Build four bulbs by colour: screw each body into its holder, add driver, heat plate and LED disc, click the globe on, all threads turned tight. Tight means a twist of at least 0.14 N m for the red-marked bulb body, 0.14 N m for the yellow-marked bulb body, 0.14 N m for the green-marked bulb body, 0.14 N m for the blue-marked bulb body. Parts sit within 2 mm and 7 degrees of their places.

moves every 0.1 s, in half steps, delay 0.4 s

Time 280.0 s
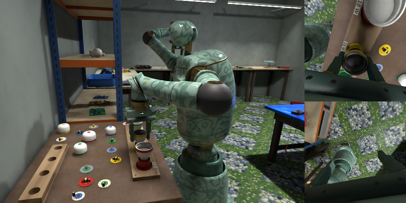C516 R551520638500600500565500576110e496482596 L492587421501600499406501465054e543530370

hold
hold
L500492500
L500476500
L502462499500492500500
L500454500500476500500
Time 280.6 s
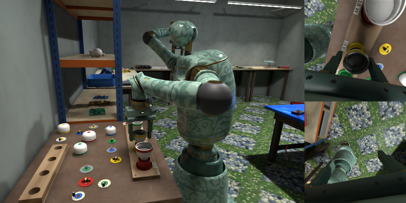C516 R551520638500600500565500576110e496482596 L492586421501600499406501467064e543530371

L495456494500466500500
L486468483500464500500
L476480471500464500462
L464492460500464500500
L456500451500462500500
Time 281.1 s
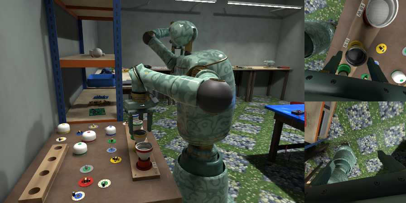C516 R551520639500600500565500576110e496482596 L491576420501600499413500450064e543528371

L452506443500462500500
L451508442500464500500
L450512443498464501500
L450516443498462501500
L451516445498464501500
